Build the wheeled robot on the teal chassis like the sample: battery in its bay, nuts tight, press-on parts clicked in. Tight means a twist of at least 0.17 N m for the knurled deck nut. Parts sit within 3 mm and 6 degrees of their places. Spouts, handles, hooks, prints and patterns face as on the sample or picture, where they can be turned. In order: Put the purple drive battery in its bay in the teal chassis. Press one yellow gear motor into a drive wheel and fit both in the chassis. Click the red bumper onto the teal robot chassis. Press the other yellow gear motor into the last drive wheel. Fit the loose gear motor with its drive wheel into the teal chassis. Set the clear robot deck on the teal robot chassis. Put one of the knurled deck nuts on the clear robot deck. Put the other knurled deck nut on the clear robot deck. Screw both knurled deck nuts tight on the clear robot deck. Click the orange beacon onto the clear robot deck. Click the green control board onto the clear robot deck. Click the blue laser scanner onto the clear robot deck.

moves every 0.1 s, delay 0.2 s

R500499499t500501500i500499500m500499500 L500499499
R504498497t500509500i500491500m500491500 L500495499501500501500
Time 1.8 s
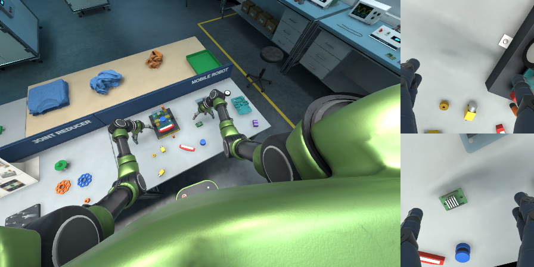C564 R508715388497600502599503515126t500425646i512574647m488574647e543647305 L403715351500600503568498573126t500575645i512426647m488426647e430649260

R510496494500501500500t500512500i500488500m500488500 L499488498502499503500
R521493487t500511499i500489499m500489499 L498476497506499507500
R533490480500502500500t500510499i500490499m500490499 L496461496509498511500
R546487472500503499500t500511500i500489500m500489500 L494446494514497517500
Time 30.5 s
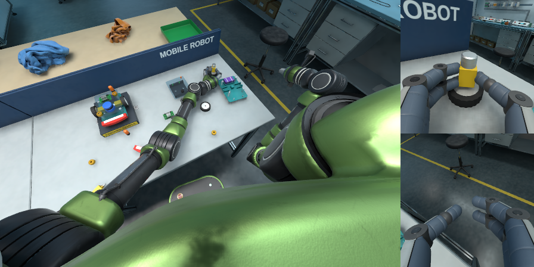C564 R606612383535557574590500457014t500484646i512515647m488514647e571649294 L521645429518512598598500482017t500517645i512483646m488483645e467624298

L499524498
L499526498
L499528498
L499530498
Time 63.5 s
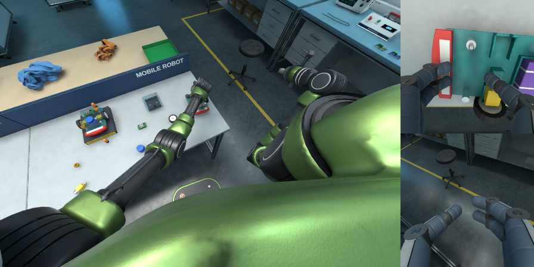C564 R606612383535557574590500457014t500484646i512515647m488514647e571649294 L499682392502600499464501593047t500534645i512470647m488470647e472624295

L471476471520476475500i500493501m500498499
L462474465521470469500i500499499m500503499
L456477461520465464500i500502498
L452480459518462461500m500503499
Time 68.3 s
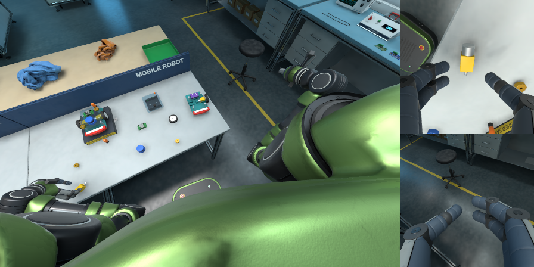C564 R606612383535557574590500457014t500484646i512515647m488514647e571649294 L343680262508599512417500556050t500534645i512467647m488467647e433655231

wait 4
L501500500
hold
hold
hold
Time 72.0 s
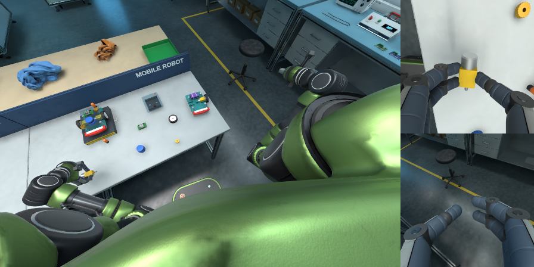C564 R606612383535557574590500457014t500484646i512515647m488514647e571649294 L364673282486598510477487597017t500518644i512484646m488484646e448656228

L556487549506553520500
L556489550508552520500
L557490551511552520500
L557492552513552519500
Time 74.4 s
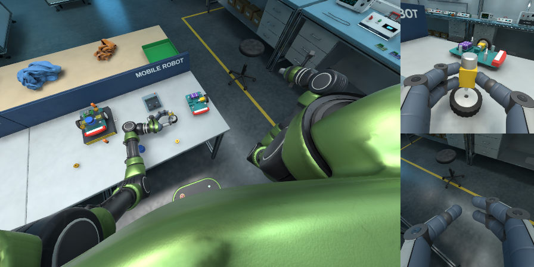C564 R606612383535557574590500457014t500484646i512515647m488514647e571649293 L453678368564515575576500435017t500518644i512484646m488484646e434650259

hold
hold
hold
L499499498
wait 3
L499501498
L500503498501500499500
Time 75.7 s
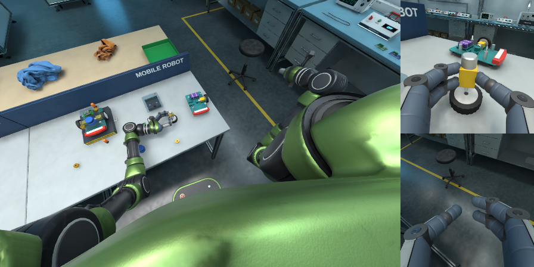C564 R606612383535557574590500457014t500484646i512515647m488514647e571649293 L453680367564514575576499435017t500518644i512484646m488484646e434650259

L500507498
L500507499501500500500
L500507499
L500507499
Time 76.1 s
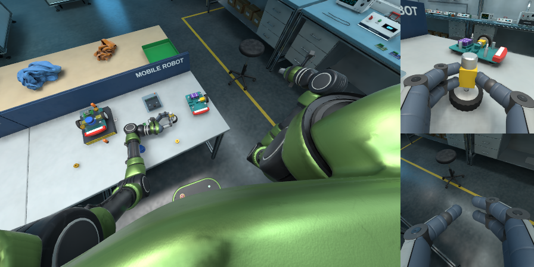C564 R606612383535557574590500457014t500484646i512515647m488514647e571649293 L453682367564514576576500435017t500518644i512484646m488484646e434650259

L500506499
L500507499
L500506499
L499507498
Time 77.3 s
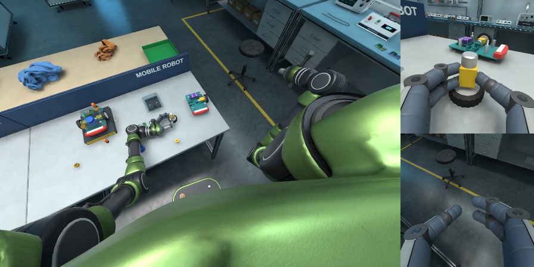C564 R606612384535557574590501457014t500484646i512515647m488514647e570650295 L452685369564511576576502435017t500518644i512484646m488484646e432649264

L499501500497500501500
L499501500
R498499501
R499499499
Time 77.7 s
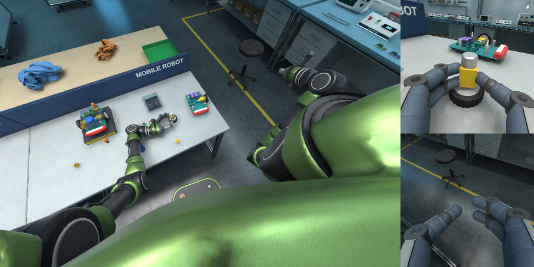C564 R606612383535557574590500457014t500484646i512515647m488514647e571649294 L453685368565512575576501435017t500518644i512484646m488484646e433649262

hold
Rt500498500i500502500m500503500 L499502499t500472485i500524489m500524489
R493502498501499500500t500490500i500510500m500511500 L499502499499500500500t500487495i500511496m500511496
R486505497501497500500t500483500i500517500m500518500 L499501498t500501500i500499500m500499500
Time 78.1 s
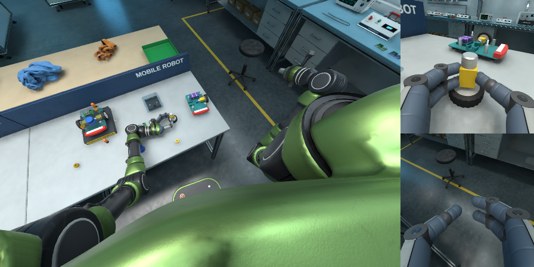C564 R606612383535557574590500457015t500483646i512516647m488515647e571649294 L453685368565512575576501435017t500518644i512484646m488484646e433650261

R471510496503493500500i500515500 Lt500502500i500498500m500498500
R457515494504490501500 L500499498t500502500i500497500m500497500
R441522492506486501500 L500495499t500503500i500497500m500497500
R429527490507483501500 L500490499t500509501i500491500m500491500
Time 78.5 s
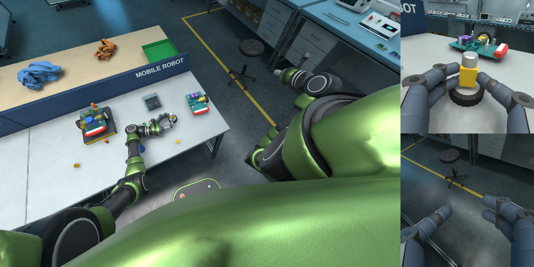C564 R599615382531556577593501462047t500467646i512531647m488531647e567652289 L453685367565513575576500435023t500521644i512481647m488481646e433650260

R422530489508481501500 L500482499
R419531489508480502500 L499474499500499500500t500504501
R418532489508480502500 L497463500497496501500i500497500
R418532489508480502500 L494453502495492502500
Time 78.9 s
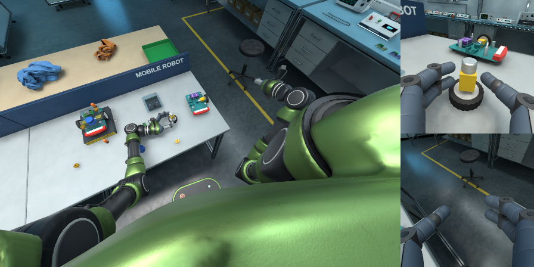C564 R575624380514550586598505481049t500466646i512533647m488533647e554656273 L453680367564513575576500435039t500529645i512473647m488473646e434650259

R418532489508480502500 L488443506490484503500
R418533489508480502500 L482435509485476505500t500501500
R418533489508479502500 L476428513480467506500
R418533490509479501500 L472423516477461507500
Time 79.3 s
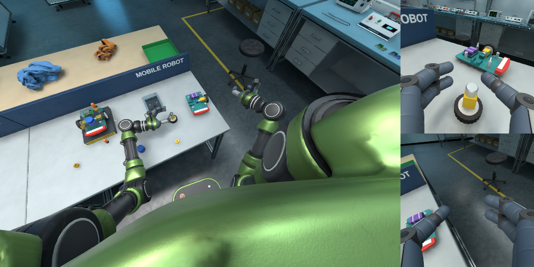C564 R548634377494542591600507503049t500466646i512533647m488533647e547655256 L450665370552523582585498447039t500528645i512472647m488472646e437653253

R418533491509479501500 L471425516477459507500
R418534491508479502500 L473431515479462506500
R418534491508480502500 L478445512483468504500
R418534491508480502500 L483459509488476503500
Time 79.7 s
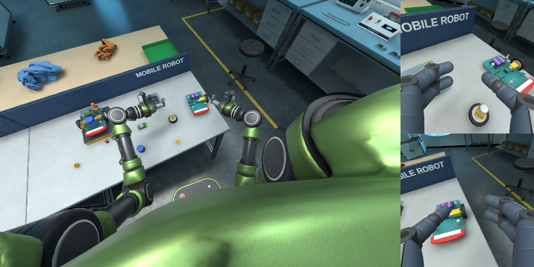C564 R522644374474533591596507526049t500466646i512533647m488533647e549654246 L440643376513548587599497486040t500529645i512472647m488472646e438652255

R417533491508479502500 L490475504492485502500
R417532491508479501500 L495486501
R417532491508479501500
R417533492508479501500
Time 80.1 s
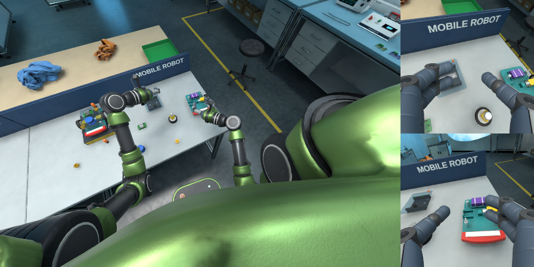C564 R495655371454525585588506546049t500466646i512533647m488533647e554654248 L435632378494558581600500508040t500529645i512472647m488472646e438650262

R422534492508480502500
R429534494507482502500 L500500499
R443534495506486501500
R457532496504489501500
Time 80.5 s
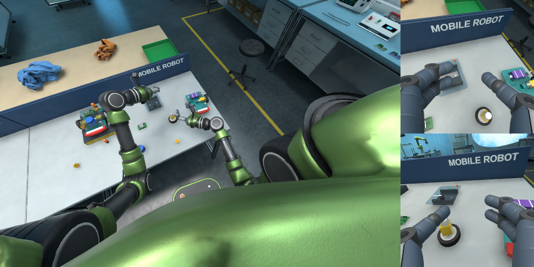C564 R470666368436517575577502564049t500466646i512533647m488533647e554656258 L435632378493558581600500508040t500529645i512472647m488472646e438649263

R473527497
R486520498501496500500
R495512499
hold
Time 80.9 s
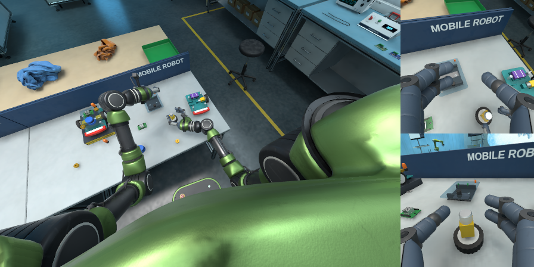C564 R459675367430514570570500571049t500466646i512533647m488533647e551656265 L435632377493558581600500508040t500529645i512472647m488472646e438649262

hold
hold
R500500499
hold
hold
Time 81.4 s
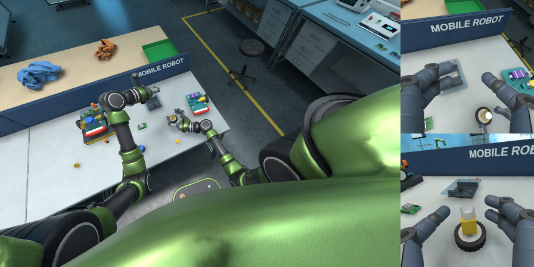C564 R458677367429514569570500572049t500466646i512533647m488533647e550656266 L435632378493558581600500508040t500529645i512472647m488472646e438649262

hold
hold
R501500500 L501500499
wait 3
R501503499t500503500i500497500m500497500 L501499499
R501508499500499500500t500506500i500495500m500495500
R501513499i500495500m500495500
R500515500t500506500i500495500m500495500
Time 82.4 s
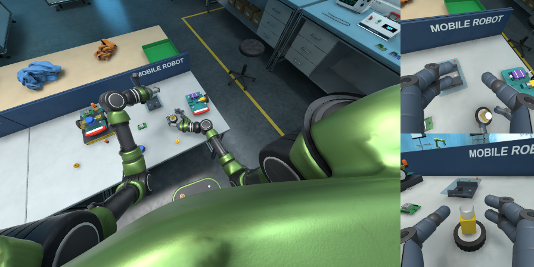C564 R458677367429514569570500572047t500468646i512532647m488532647e550656266 L435632378493558581600500508040t500529645i512472647m488472646e438650262

R500515500t500506500i500495500m500495500
R500513499t500506500i500495500m500495500
R500509499t500506500i500495500m500495500
R500506499t500506500i500495500m500495500
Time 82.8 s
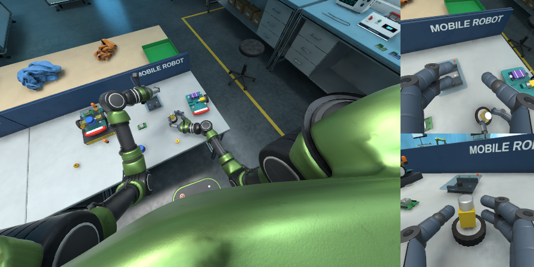C564 R458682367428514568569500572033t500475646i512526647m488525647e550656267 L435632378493558581600500508040t500529645i512472647m488472646e438650262

Rt500506500i500495500m500495500
R501501499t500501500i500495500m500495500
Rt500499499i500495500m500495500
Rt500509497i500495498m500495498
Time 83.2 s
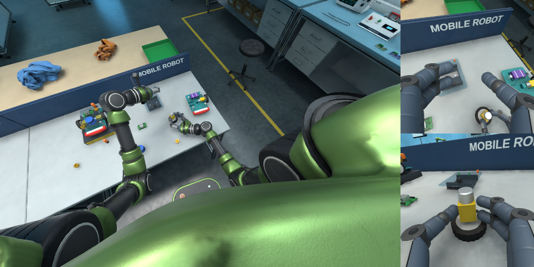C564 R458684367428514568569500572022t500481646i512520647m488520647e549656268 L435632378493558581600500508040t500529645i512472647m488472646e438650262

Rt500524489i500485494m500486494
Rt500535481i500476489m500476489
Rt500536478i500473487m500473487
Rt500534480i500472487m500472487
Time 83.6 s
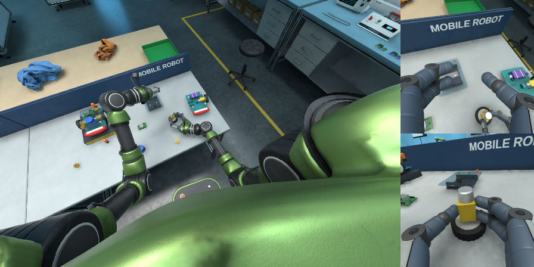C564 R458684367428514568569500572018t500483645i512518646m488518646e549656267 L435632378493558581600500508040t500529645i512472647m488472646e438650262

Rt500532482i500474488m500474488
R500495500t500528486i500477490m500477490
R501489500t500525488i500479491m500479491
R505479500497502501500t500523489i500481492m500481492
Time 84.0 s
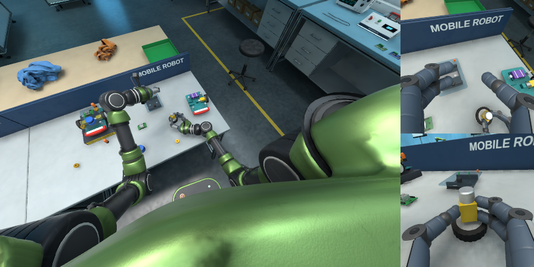C564 R458684367428514568569500572017t500484644i512518646m488518646e549656267 L435632378493558581600500508040t500529645i512472647m488472646e438650262

R511469500494505502500t500522491i500482493m500482493
R522457501487511503500t500520491i500483493m500483493
R533448503480518504500t500520492
R545440505473524505500t500519492i500484494m500484494
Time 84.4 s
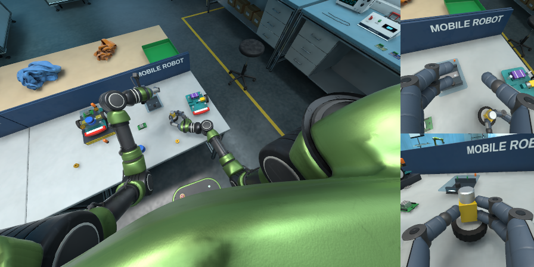C564 R461676368432518571572505569018t500484645i512519646m488519646e551656264 L435632377493558581600500508040t500529645i512472647m488472646e438650262

R553437506468529506500
R554440506467530507500
R551446505470528507500m500485494
R540457504476522506500t500518493i500485494
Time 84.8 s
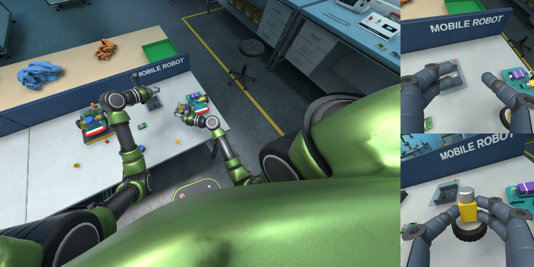C564 R477658371451539578587526541018t500483645i512519646m488519646e554655257 L435632378493558581600500508040t500529645i512472647m488472646e438650263

R529469503483517504500
R517482501489510502500
hold
hold
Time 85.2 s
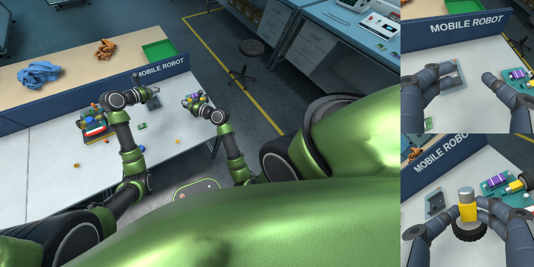C564 R488647372465555576592537515018t500483645i512518646m488519646e554656258 L435632378493558581600500508040t500529645i512472647m488472646e438649262

hold
hold
hold
B502502500
B507509500
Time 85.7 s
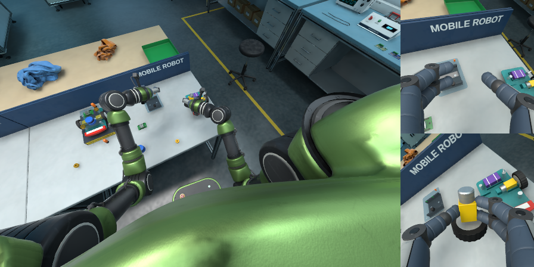C564 R489647372466556576592538513018t500483645i512518646m488519646e553656258 L435632378493558581600500508040t500529645i512472647m488472646e438650262

B515520500
B523531500
R494500501 B529539500
B534545500
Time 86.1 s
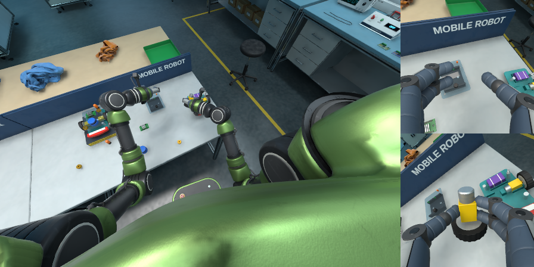C564 R487647372466556576592538513018t500483645i512519646m488519646e550656259 L434632378493558581600500508040t500529645i512472647m488472646e435650263

B537549500
B538551500
B538550500
B536546500
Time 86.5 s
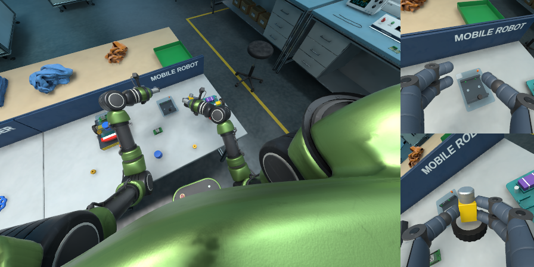C564 R489647372466556575592537513018t500483645i512519646m488519646e553656258 L435632378493558581600500508040t500529645i512472647m488472646e438649262

B531541500
B525534500
B519525500
B512515500
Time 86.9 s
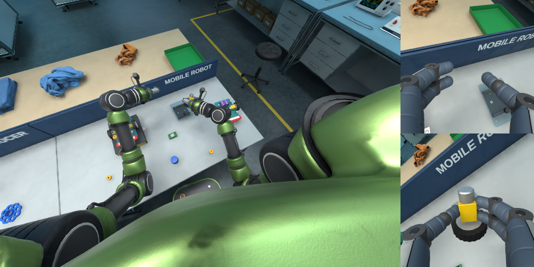C564 R489647372467557575592537513018t500483645i512518646m488519646e555656257 L436632377494558581600499508040t500529645i512472647m488472646e440650262

hold
hold
hold
hold
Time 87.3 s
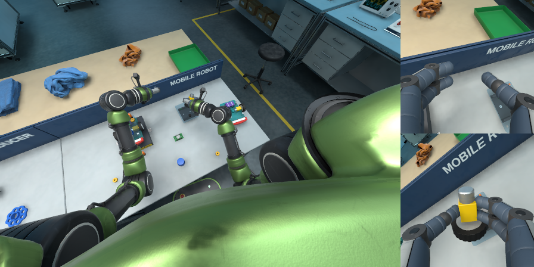C564 R489647372467556576592537513018t500483645i512519646m488519646e554656257 L436632377494558581600500508040t500529645i512472647m488472646e439650262

hold
hold
hold
hold
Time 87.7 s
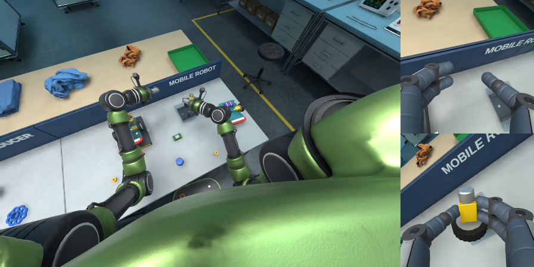C564 R489647372466556575592537513018t500483645i512519646m488519646e553656258 L435632378493558581600500508040t500529645i512472647m488472646e438649262

hold
Rt500517494i500484494
hold
hold
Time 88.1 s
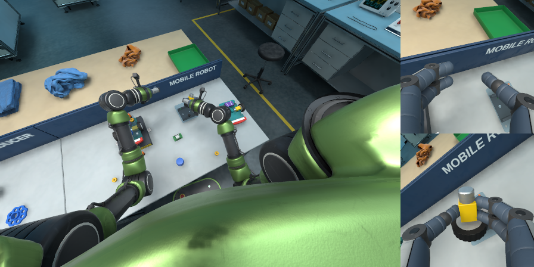C564 R489647372466556576592538513018t500483645i512518646m488519646e553656258 L435632378493558581600500508040t500529645i512472647m488472646e438650262

hold
R506501500497503501500
R514504501492507501500
R526509503484514503500
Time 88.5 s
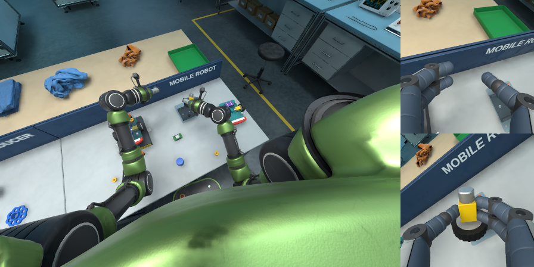C564 R489647372467557575592538512018t500483645i512518646m488518646e553656258 L435632378493558581600500508040t500529645i512472647m488472646e438650262

R537514505477520504500
R550519507470527505500
R560522509464532506500
R566525511460536507500
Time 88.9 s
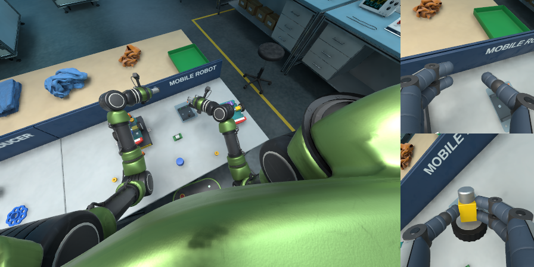C564 R499651374478571566590541486018t500483645i512518646m488518646e552656260 L435632378493558581600500508040t500529645i512472647m488472646e438650262

R570527512458538507500
R571528512457538507500
R571528512458538507500
R566529511461535506500
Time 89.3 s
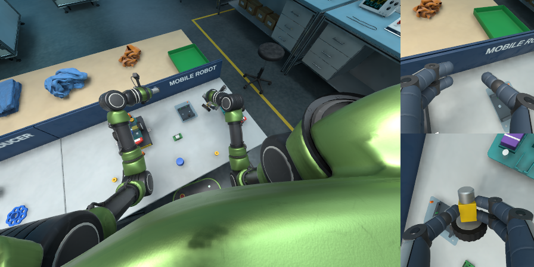C564 R521661377492594534572529437018t500483645i512518646m488518646e549656272 L435632378493558581600500508040t500529645i512472647m488472646e438650262

R558530509466531505500
R545530506473524504500
R532528504481517503500
R519523502489510501500
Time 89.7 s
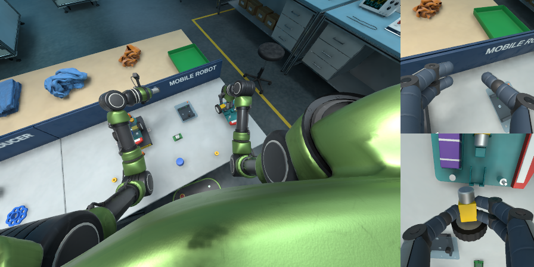C564 R540671380491600498544502410018t500483645i512518646m488518646e551654287 L435632377493558581600500508040t500529645i512472647m488472646e438650262

R509517500495505500500
R503510499
hold
R500501499
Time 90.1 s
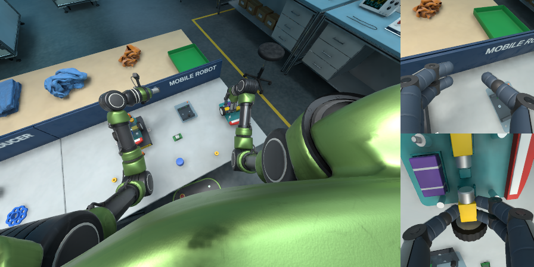C564 R545678380489599489535493407018t500483645i512518646m488518646e552653289 L435632377493558581600500508040t500529645i512472647m488472646e438650262

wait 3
R500499499
R501500499501500501500
R503501499502500501500
R504503498503499501500
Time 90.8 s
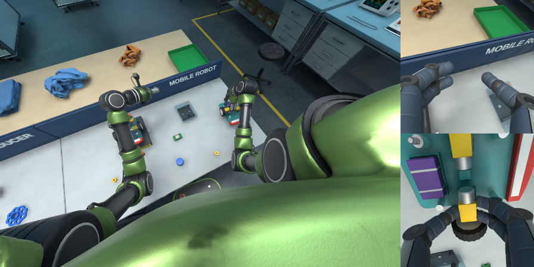C564 R545678380490599489535494407018t500483645i512518646m488518646e552653289 L435632377493558581600500508040t500529645i512472647m488472646e438650262

R504503498
R503504499502500501500
R501505499
R500506499
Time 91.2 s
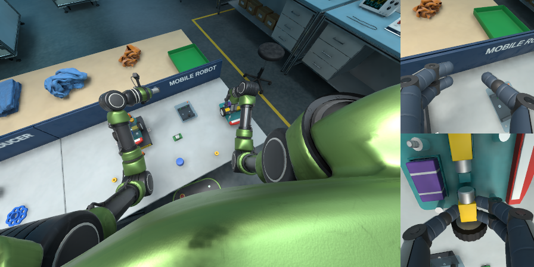C564 R546679380489599492536496407018t500483645i512518646m488518646e552653287 L435632377493558581600500508040t500529645i512472647m488472646e438650262

R500506499
R500506499
R500505499
R500505499
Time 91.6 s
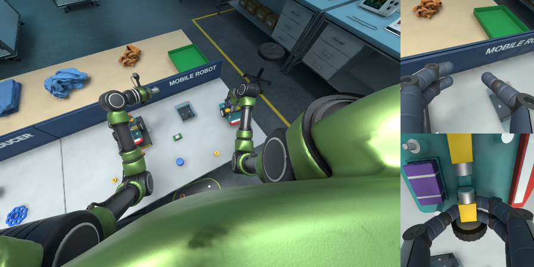C564 R546681380488599492536497407018t500483645i512518646m488518646e552654287 L435632377493558581600500508040t500529645i512472647m488472646e438650262

R500505499
R500505499
R500504499
hold
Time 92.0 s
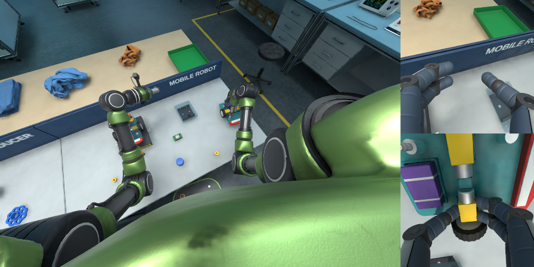C564 R546683380488599492536497407018t500483645i512518646m488518646e552654286 L435632377493558581600500508040t500529645i512472647m488472646e438650262

hold
R500499499
hold
hold
hold
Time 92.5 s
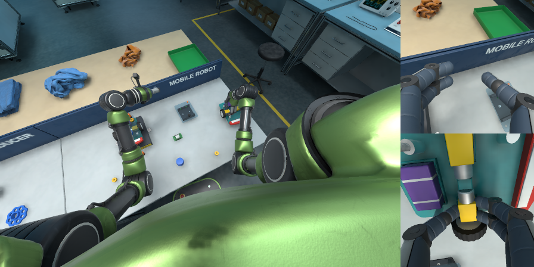C564 R546684380488599492536497407018t500483646i512518646m488518646e552654286 L435632378493558581600500508040t500529645i512472647m488472646e438650262

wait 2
Rt500510497i500491497m500492497
R500498499t500501500i500499500m500499500
Rt500499500i500501500m500501500
R500496499t500498499i500503500m500503500
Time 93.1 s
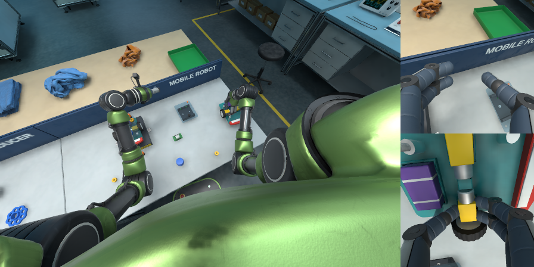C564 R546684380488599492536497407019t500482646i512518646m488518646e552654286 L435632377493558581600500508040t500529645i512472647m488472646e438650262

R500493499t500497500i500504500m500504500
R499489498500499500500t500492500i500507500m500508500
R495481498501496500500t500484500i500515500m500518500
R489474497501492500500t500478499i500521500m500529499
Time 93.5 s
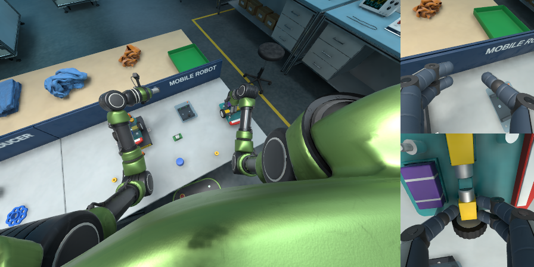C564 R546682380488599492536497407028t500477646i512523646m488522646e552654286 L435632377493558581600500508040t500529645i512472647m488472646e438650262

R476467496502483500500t500475499i500526500m500530499
R463464495502474499500t500474500i500527500m500526500
R447465495503463499500t500474500i500525500m500521500
R434469496504454499500t500479500i500523499m500515501
